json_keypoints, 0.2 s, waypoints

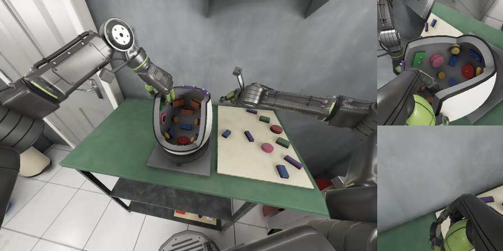R 619 -340 159, 63 41 -66, 52 -85 -3, 14, tips 16 26 124, 16 67 125, 7 45 63, -10 43 57, -22 42 52. L 533 -22 248, 42 2 -91, 45 87 22, 26, tips 8 -20 123, 21 -61 125, 7 -61 125, -10 -43 56, -22 -41 51. Base. Camera 105 -21 503, 71 -18 -68, -24 -97 0
{"right": {"points": [542.9, -389.1, 238.1, 610.0, -325.4, 159.8, 627.8, -354.7, 158.7], "thumb": [15.7, 26.3, 124.0], "index": [15.9, 66.6, 125.4], "middle": [6.6, 44.5, 63.4], "ring": [-10.2, 42.7, 56.6], "little": [-22.0, 41.8, 51.6]}, "left": {"points": [483.2, -24.8, 357.2, 543.4, -2.6, 253.2, 522.9, -42.3, 243.0], "thumb": [8.3, -20.3, 123.4], "index": [20.9, -61.1, 124.8], "middle": [7.1, -61.2, 124.5], "ring": [-10.2, -42.7, 55.7], "little": [-21.8, -41.4, 51.2]}, "base": [0.0, 0.0, 0.000]}

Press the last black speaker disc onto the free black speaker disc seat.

{"right": {"points": [508.7, -327.0, 316.4, 580.9, -262.4, 245.0, 592.0, -279.0, 243.9], "thumb": [18.0, 50.2, 116.5], "index": [19.0, 43.1, 116.8], "middle": [6.6, 45.5, 62.4], "ring": [-10.3, 42.8, 56.0], "little": [-21.8, 41.8, 51.1]}, "left": {"points": [482.8, -26.1, 355.3, 540.0, -10.3, 249.8, 525.6, -37.7, 242.7], "thumb": [19.4, -75.6, 94.4], "index": [19.4, -34.4, 112.0], "middle": [4.5, -38.0, 110.8], "ring": [-10.6, -42.1, 55.8], "little": [-21.1, -40.6, 52.1]}, "base": [-0.1, 0.1, 0.001]}
